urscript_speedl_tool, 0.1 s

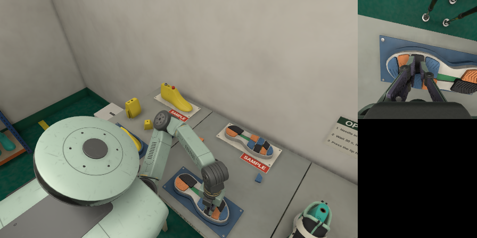R 96 859 384, 0 100 0, -86 0 51, 11. Base. Camera 916, -2 69 73, 100 3 0

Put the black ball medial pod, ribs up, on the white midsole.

speedl(in_tool([0.003, -0.008, 0.018, 0.00, 0.00, 0.00]), a=5)
rq_move(232)
set_base([0.000, 0.000, 0.00])
